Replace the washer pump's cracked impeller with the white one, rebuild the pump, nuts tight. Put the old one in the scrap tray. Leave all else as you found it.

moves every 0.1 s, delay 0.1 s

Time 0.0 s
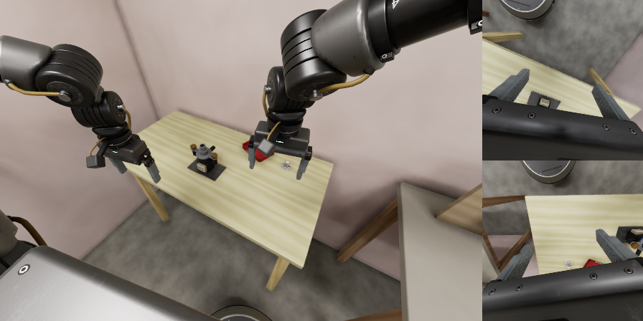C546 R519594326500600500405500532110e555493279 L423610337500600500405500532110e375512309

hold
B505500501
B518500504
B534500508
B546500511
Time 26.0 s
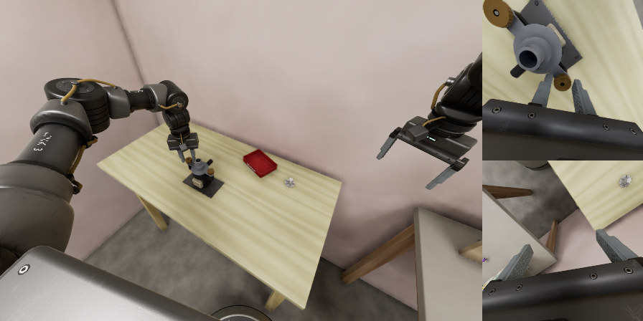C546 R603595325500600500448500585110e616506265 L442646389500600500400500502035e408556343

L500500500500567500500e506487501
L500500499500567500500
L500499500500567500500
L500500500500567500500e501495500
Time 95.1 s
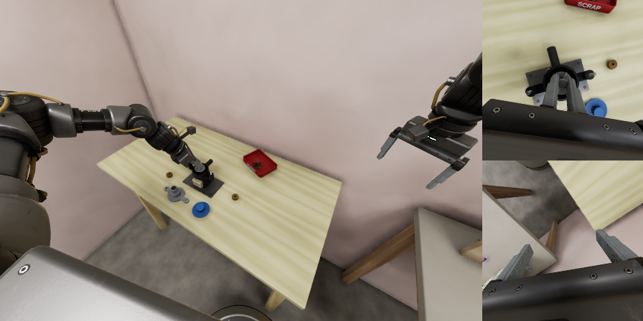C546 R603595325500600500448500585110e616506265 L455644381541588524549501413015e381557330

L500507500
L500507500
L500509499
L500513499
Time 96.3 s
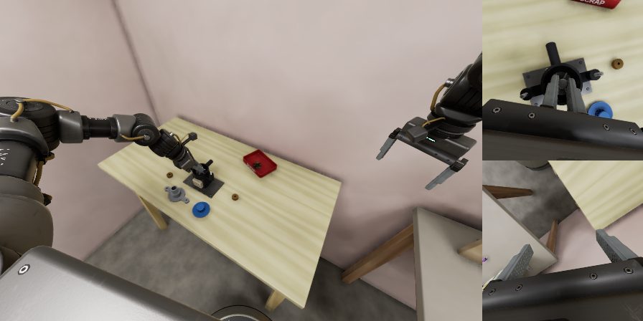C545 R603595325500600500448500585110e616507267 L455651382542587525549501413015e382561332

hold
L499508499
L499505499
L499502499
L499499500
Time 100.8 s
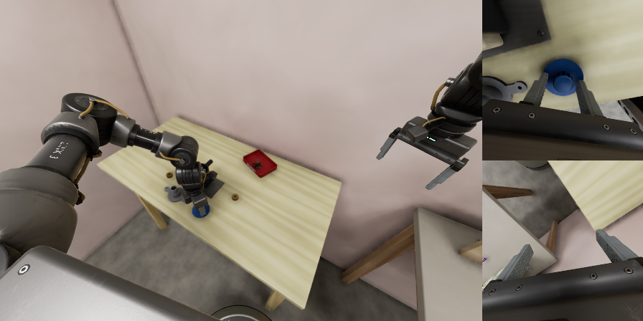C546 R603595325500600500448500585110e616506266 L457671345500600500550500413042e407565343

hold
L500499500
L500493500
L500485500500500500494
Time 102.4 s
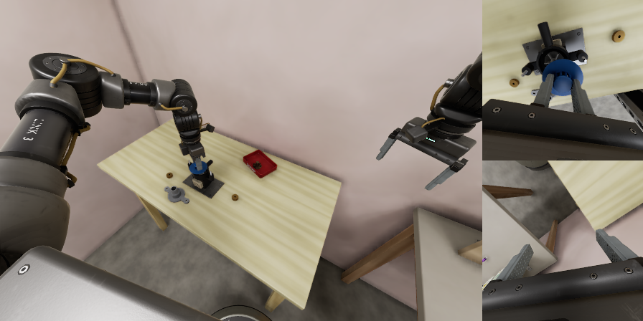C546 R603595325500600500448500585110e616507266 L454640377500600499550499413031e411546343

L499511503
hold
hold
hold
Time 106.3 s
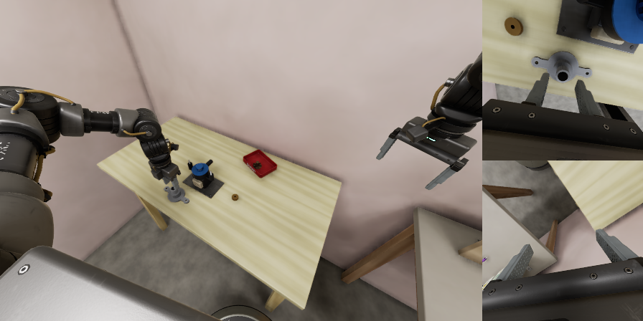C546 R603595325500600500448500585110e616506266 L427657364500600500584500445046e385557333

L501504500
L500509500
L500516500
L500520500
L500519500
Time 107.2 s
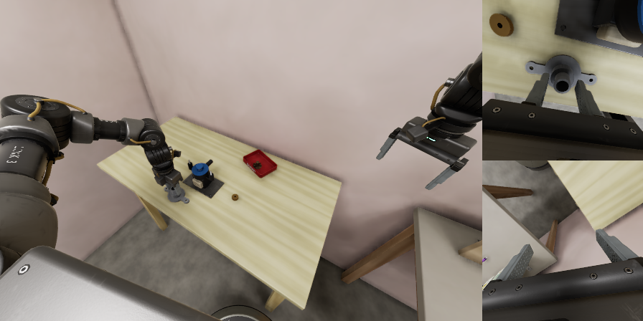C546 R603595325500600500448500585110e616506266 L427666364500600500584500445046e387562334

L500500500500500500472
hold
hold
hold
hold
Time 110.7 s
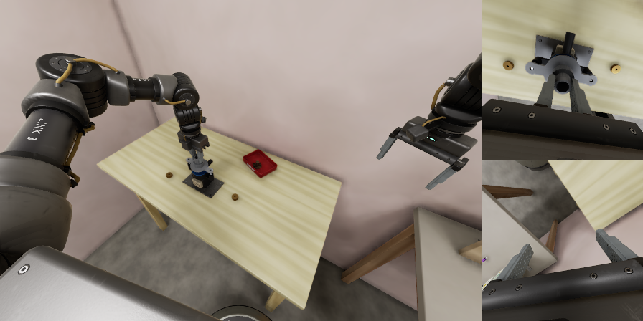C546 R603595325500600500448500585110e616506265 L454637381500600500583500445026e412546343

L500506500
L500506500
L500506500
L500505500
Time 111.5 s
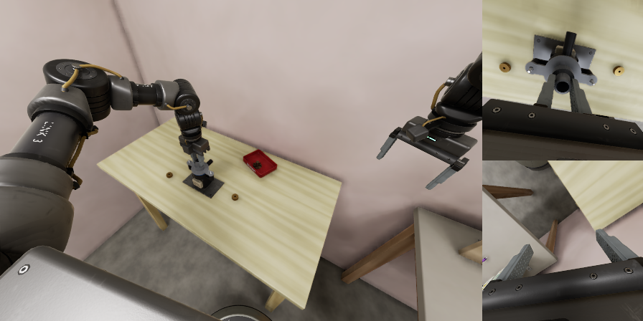C546 R603595325500600500448500585110e616506266 L454642381500600500583500444026e412548344

hold
L500500500500500500520
hold
hold
hold
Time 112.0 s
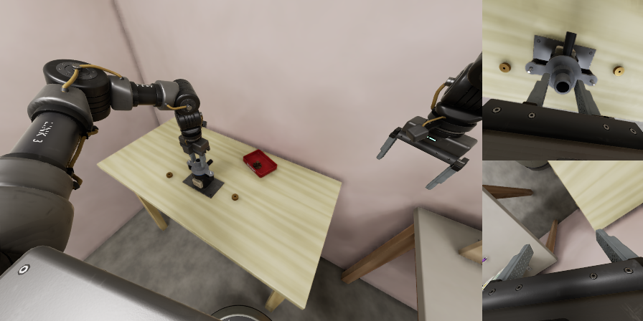C546 R603595325500600500448500585110e616506266 L454642381500600500583500444046e412548344

L500497499
L500491499
L502482499500494500500
L504474498500482500500
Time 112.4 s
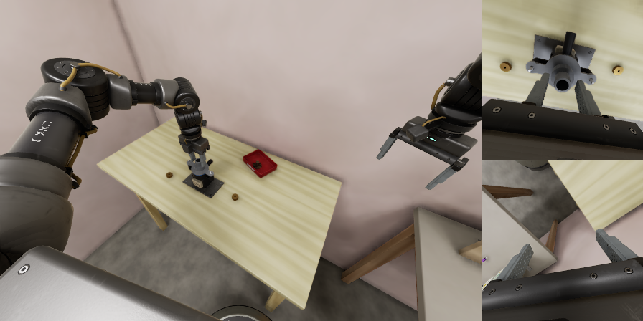C546 R603595325500600500448500585110e616506265 L454640381500600500583500445046e412548343

L511477494500467500500e503487499
L519486489500455500500e509490501
L528500483500447500500e514496503
L534511480500443500500e519503505
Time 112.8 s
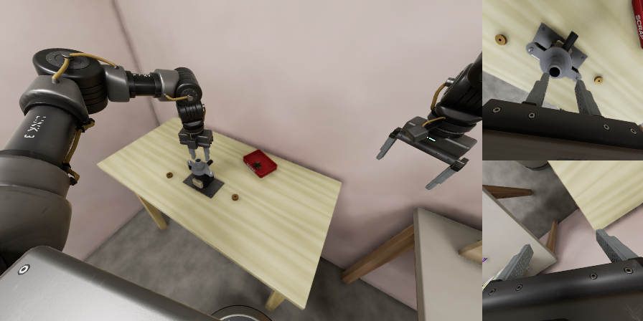C546 R603595325500600500448500585110e616506266 L459633378500600500599500488046e413543343

L538519478500442500500e524512507
L540524477499442500500e527521508
L540528477499442500500e529523508
L539530477500442500500e532522506
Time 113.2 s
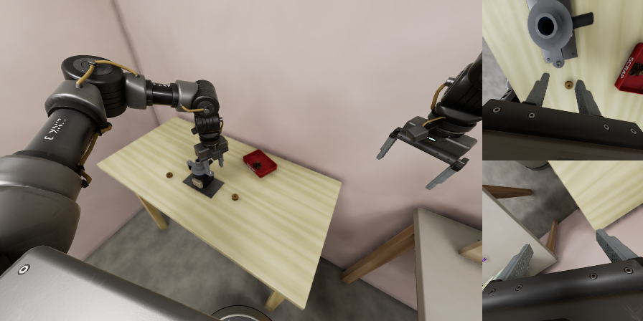C546 R603595325500600500448500585110e616506266 L474640369500600500580500560046e421547345

L536533479500442500500e532525504
L532536481500442500500
L526536485500444500500
L519538488500449500500
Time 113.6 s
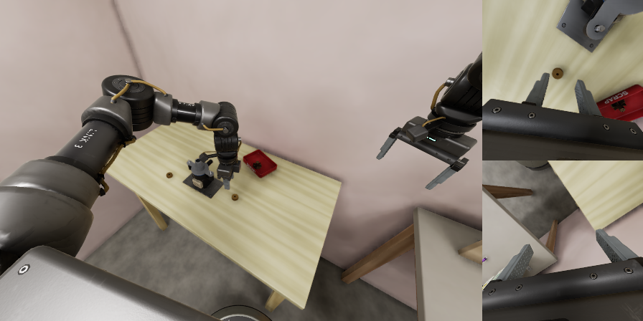C546 R603595325500600500448500585110e616506266 L487653361500600500515500599046e433557347

L511533494500460499500
L505524497500474499500
L501514499500486500500
hold
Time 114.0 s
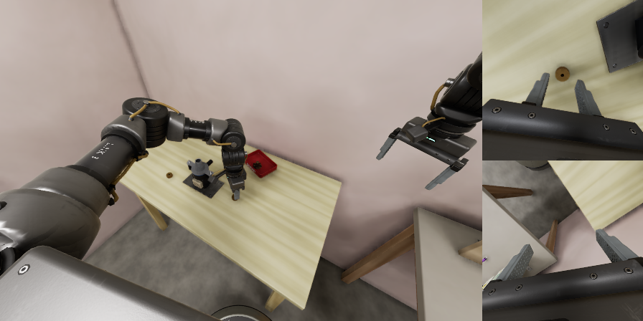C546 R603595325500600500448500585110e616506265 L492665358500600500467500594046e438570346

hold
hold
L500503500
L500507500
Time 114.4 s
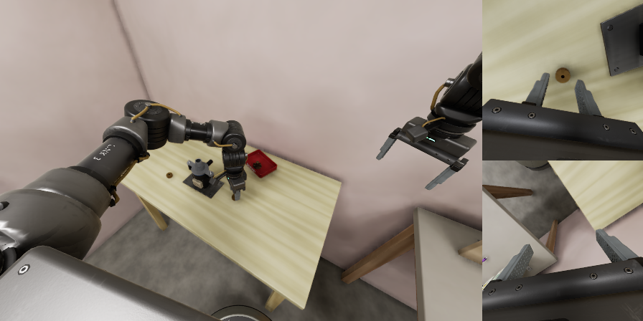C546 R603595325500600500448500585110e616506266 L491666359500600500465500594046e438571346

L500513500
L500516500
L500515500
L500511500501500500472e501504499
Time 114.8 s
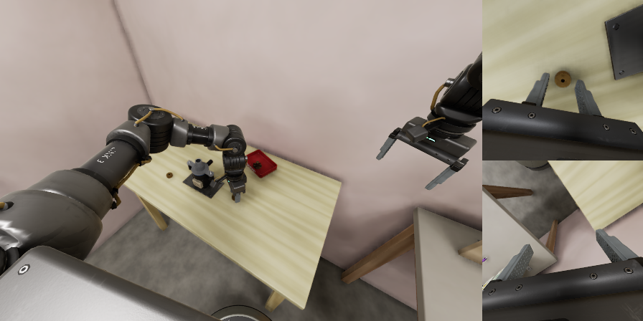C546 R603595325500600500448500585110e616506266 L492671359500600500465500594046e439574346

L500506500e501500500
hold
hold
L500499500
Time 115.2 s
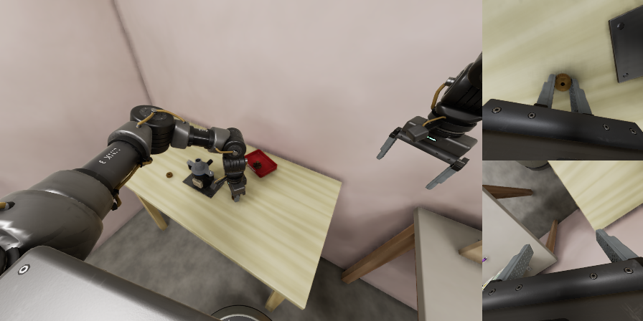C546 R603595325500600500448500585110e616506266 L492673359500600500465500594025e440575346

L500495500
L499488500500497500500
L498477501500489500490
L495467502500480500500
L489459506500472500500e483473502
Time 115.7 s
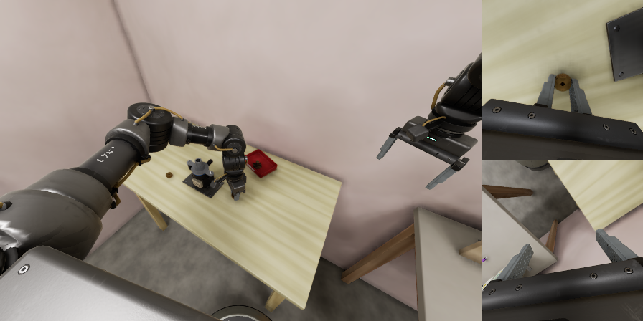C546 R603595325500600500448500585110e616506265 L491669359500600500460500592025e439572346

L482455509499467500500e483460503
L474455514499465500500e477456501
L469460516499465500500e476459498
L464464519500464500500e469469496
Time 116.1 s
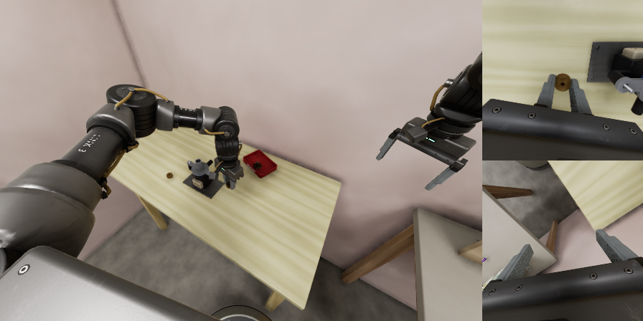C546 R603595325500600500448500585110e616507266 L485653362500600500427500568025e432560347

L463468521500464500500e471478495
L464479519500463500500e474489495
L470489516500466500500e480488495
L482500510500476501500e492494498
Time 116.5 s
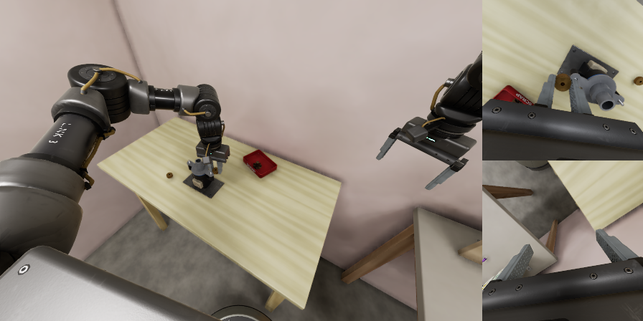C546 R603595325500600500448500585110e616507266 L472641370500600500403500526025e420551346

L493507505500488501500e499501500
L499507501500496500500e500504500
hold
L500499500
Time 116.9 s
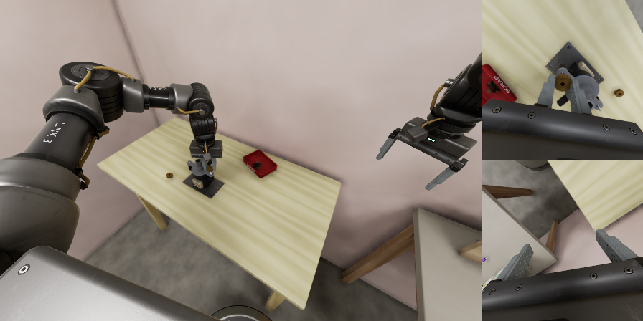C546 R603595325500600500448500585110e616506266 L467642373500600500400500503025e418550345

L500500499500500500500
hold
L500500500
L500500500
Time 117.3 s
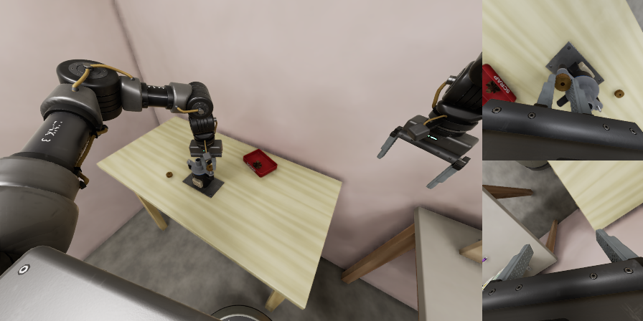C546 R603594325500600500448500585110e616506265 L467641372500600500400500503025e418549345

L500502500
L500505500
L500506500
L500506500
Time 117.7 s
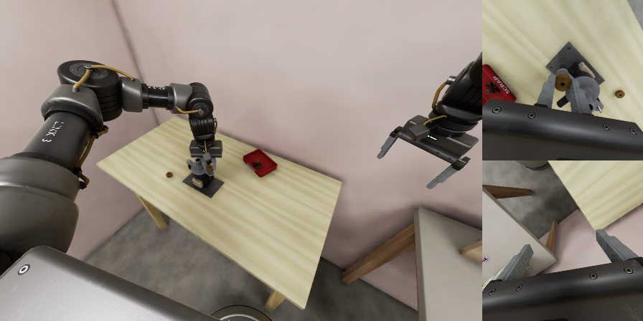C546 R603594325500600500448500585110e616506265 L467642373500600500400500503025e418549345

L501506500
L500505500
L500505500
L500504500
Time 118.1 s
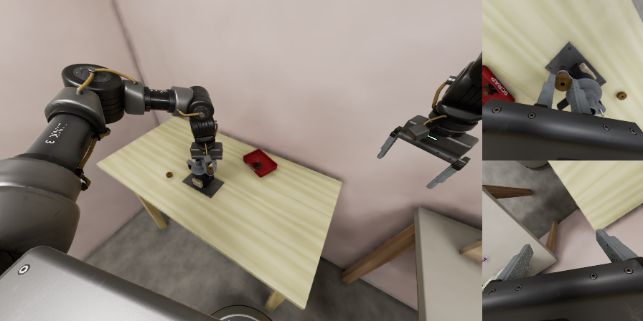C546 R603594325500600500448500585110e616506265 L467644373500600500400500503025e418551345

hold
hold
hold
L500501500500525500500
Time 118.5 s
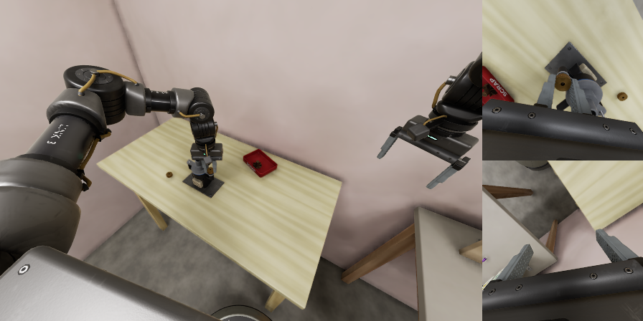C546 R603594325500600500448500585110e616506266 L467645373500600500400500503025e419552345

L500501500500550500500e503490500
L500502500500566500500
L500502500500567500500
L500502500500567500500e506489500
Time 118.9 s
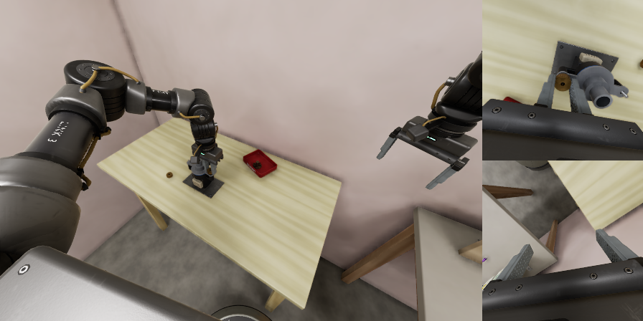C546 R603595325500600500448500585110e616506266 L467646373500600500421500562025e420549346

L500502500500567500500
L500502500500567500500e504494500
L500502500500567500500
L500502500500567500500e499501500
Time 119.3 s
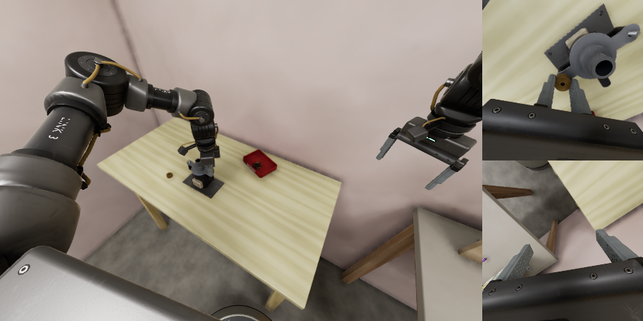C546 R603595325500600500448500585110e616506266 L467646373500600500499500600025e422546346

L500502501500568500500
L500502501500568499500e498503500
L500502501500568500500
L500502501500566500500e498503500
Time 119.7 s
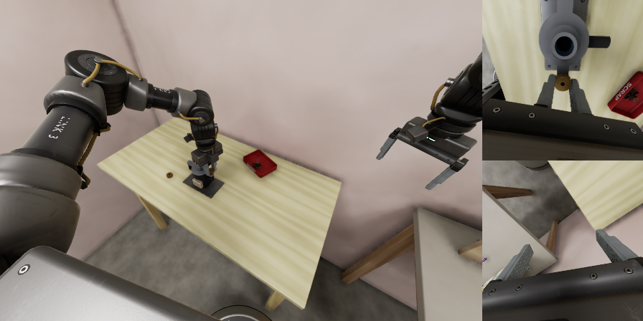C546 R603595325500600500448500585110e616506266 L467646373500600500578500563025e422545346

L500502501500567500500
L500502501500567500500e498502500
L500502501500568500500e498503500
L500502501500568500500
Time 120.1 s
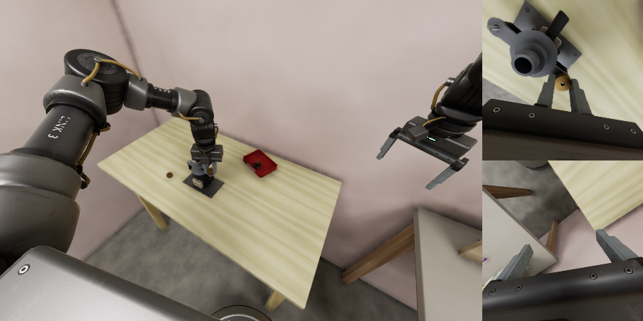C546 R603595325500600500448500585110e616506266 L467646373500600500598500479025e422545345

L501502501500567500500e499501500
L501502501500567500500
L501502501500568500500e500504501
L501502501500568500500
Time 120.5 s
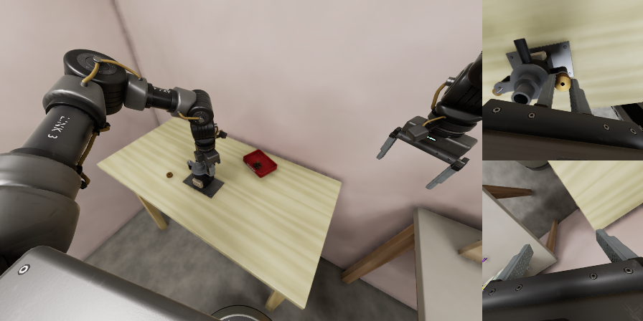C546 R603595325500600500448500585110e616506266 L467646373500600500545500411025e422545345

L501502501500567500500e497504500
L501502501500568500500
L501502500500567500500
L501502500500567500500
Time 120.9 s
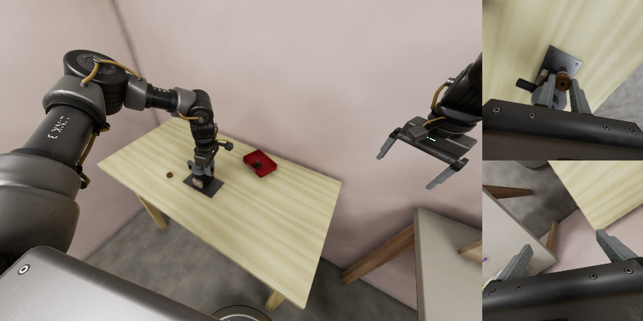C546 R603595325500600500448500585110e616506266 L467646373500600500457500410025e422545345

L501502500500563500500
L501502500500542500500
L501502500500519500500
hold
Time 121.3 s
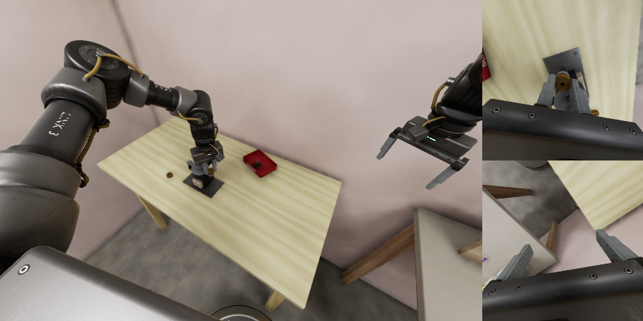C546 R603595325500600500448500585110e616506266 L467646373500600500409500459025e424541345

hold
hold
L500500500500500500500
hold
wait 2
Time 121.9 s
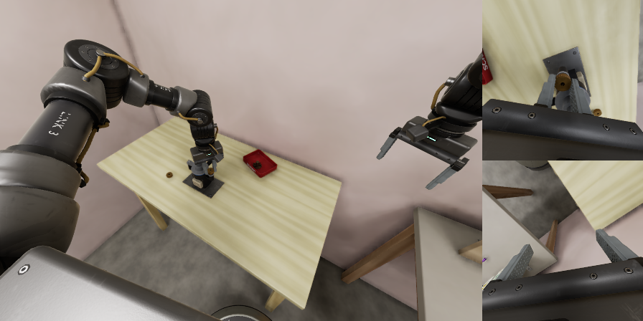C546 R603595325500600500448500585110e616506266 L467646373500600500409500460025e424541345

L500500500500500500500
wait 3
L500501500500475500510
L501502500500450500500
L501502500500434500500
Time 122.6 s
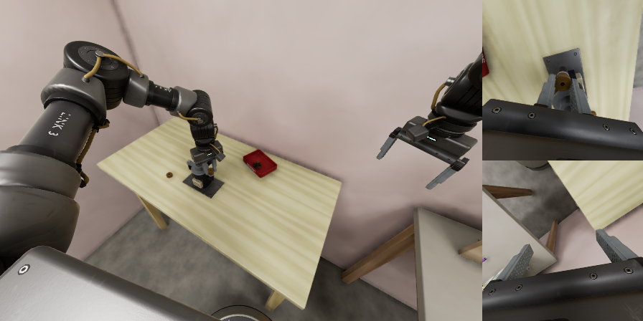C546 R603595325500600500448500585110e616506266 L467646373500600500418500443028e424542345

L500501500500432500500
L500500500500433500500
L500500499500433500500
L500500499500433500500e494509500
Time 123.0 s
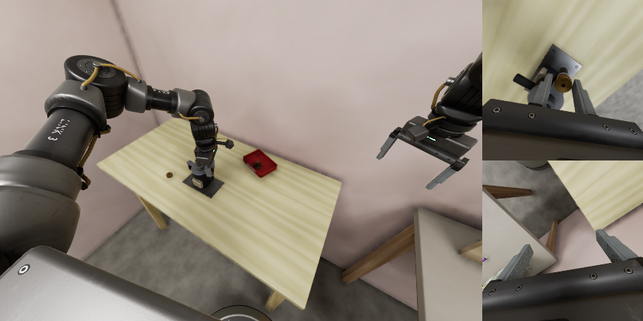C546 R603595325500600500448500585110e616506265 L467647373500600500493500400035e421547345

L500499500500433500500
L500500500500433500500
L500500500500432500500
L499500499500433500500
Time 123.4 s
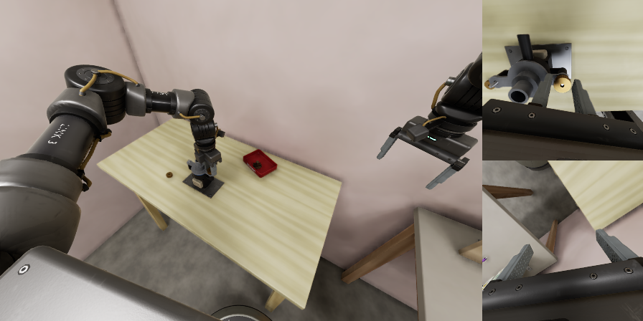C546 R603595325500600500448500585110e616506266 L467646373500600500574500432035e419551345

L500499500500433500500e499502500
L500500499499433500500
L501499500500433500500e503497500
L500500499500433500500e499499500
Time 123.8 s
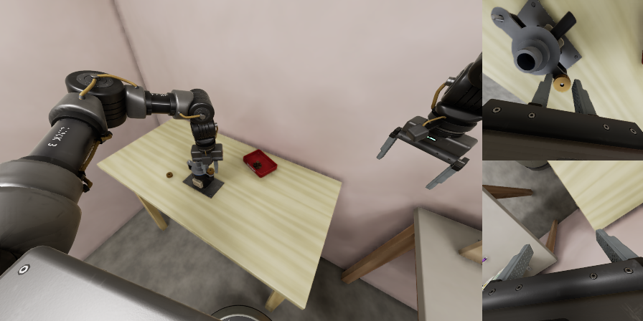C546 R603595325500600500448500585110e616506266 L467646372500600500596500527035e418555345

L500500500500433500500e501494500
L499500500500433500500
L500500500500432500500e500500500
L500500500500433500500e500500500
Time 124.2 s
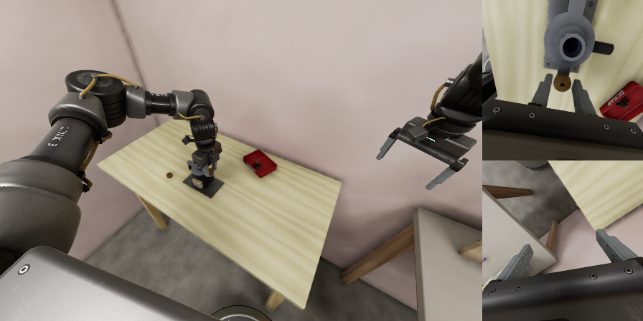C546 R603595325500600500448500585110e616506266 L467647373500600500550500587035e418554345

L500500500499432500500e502500500
L500499499499433500500e501499500
L500500499500433500500
L500499500500433500500e499498500
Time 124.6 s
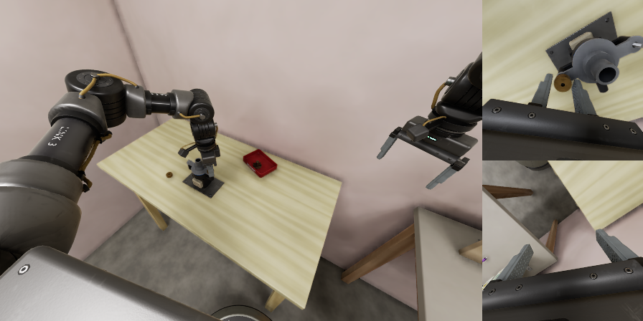C546 R603595325500600500448500585110e616506265 L467646372500600500463500593035e418554345

L499500500500433500500
L500499500500433500500e498503500
L500501499500440500483
L500500500500482500500
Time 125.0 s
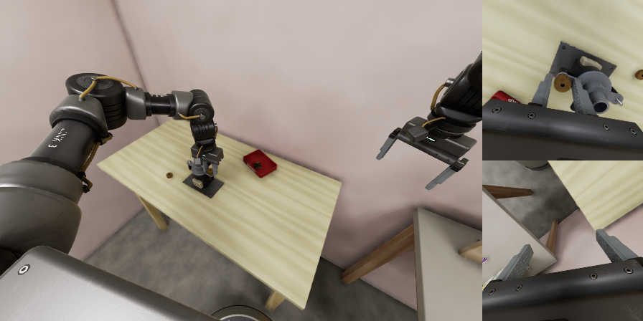C546 R603595325500600500448500585110e616506266 L467646372500600500405500530035e418555345

L499500500500529500500
L500500500500560500500e504487500
L500500500500567500500
L500500500500567500500
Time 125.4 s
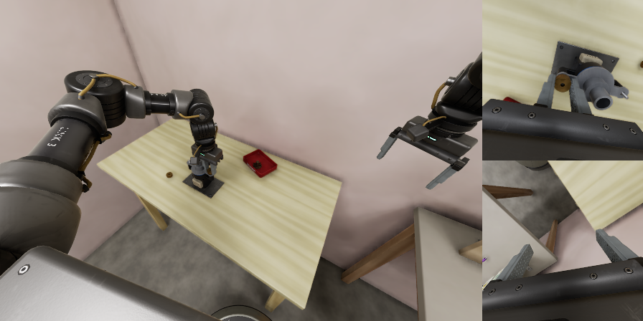C546 R603594325500600500448500585110e616506266 L467646373500600500421500561026e418554345

L500500500500568500490
L500500500500568500500e505487500
L500500499500568500500
L501500499500567500500
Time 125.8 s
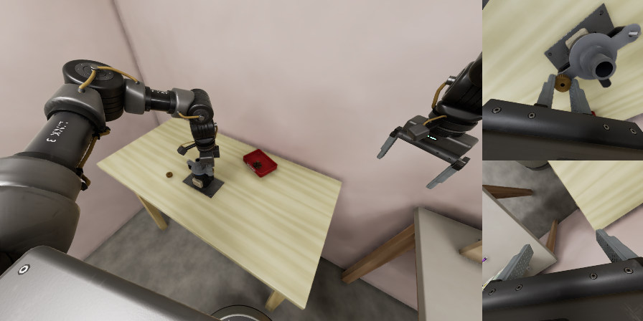C546 R603594325500600500448500585110e616506265 L467646373500600500500500600025e419549345

L501500499500567500500
L500500499500568500500
L500500499500567500500e502497500
L500500499500567500500e500501500
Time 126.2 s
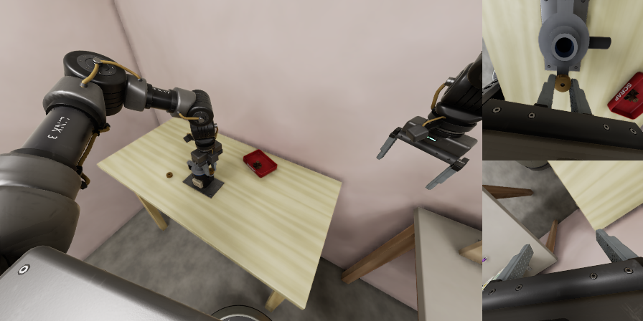C546 R603595325500600500448500585110e616506265 L467646372500600500578500563025e422545345

L500500499500567500500
L500500499500567500500e500500500
L500500499500567500500e497502500
L500500499500567500500
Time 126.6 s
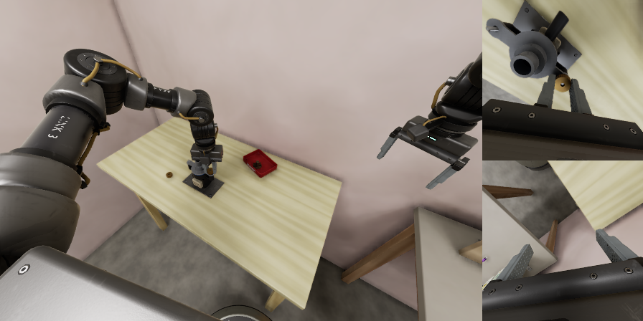C546 R603595325500600500448500585110e616506265 L467646372500600500598500479025e422545345

L500500499500567500500e499501500
L500500499500567500500
L500500499500568500500e498503500
L500500499500567500500
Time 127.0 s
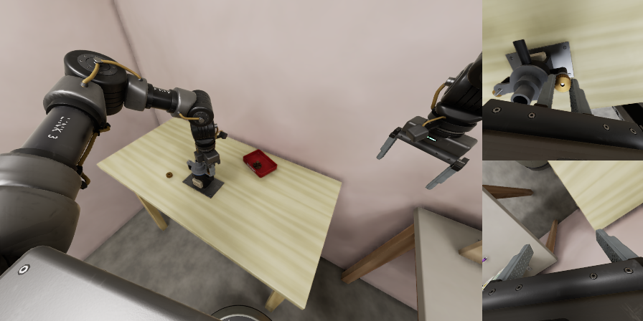C546 R603595325500600500448500585110e616506265 L467646372500600500545500411025e422545345

L500500499500567500500e498502500
L500500499500567500500
L500500499500568500500
L500500499500567500500
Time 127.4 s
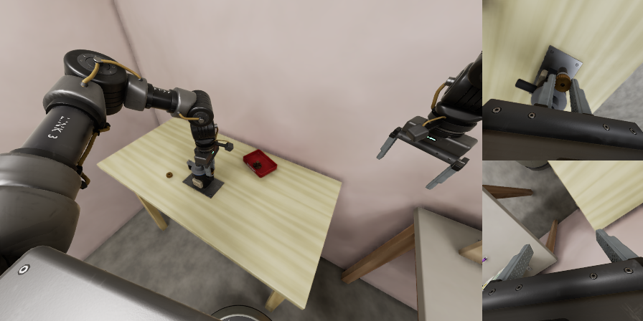C546 R603595325500600500448500585110e616506265 L467646372500600500458500409025e422545345

L500500499499563500500
L500500500499542500500
hold
L500500500500504500500
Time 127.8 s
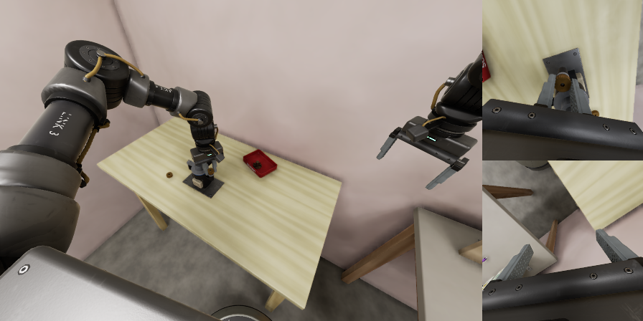C546 R603595325500600500448500585110e616506266 L467646373500600500409500458025e424541345

hold
hold
hold
L500500500500475500510
L500500500500450500500
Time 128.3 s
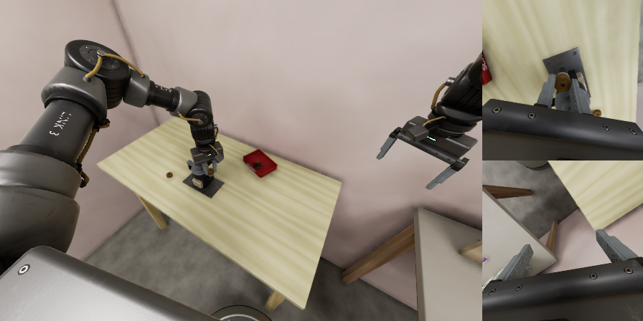C546 R603595325500600500448500585110e616506266 L467646372500600500409500458025e424541345

L500500500500435500500
L500500499500433500500
L500500499500432500500
L500500500500433500500
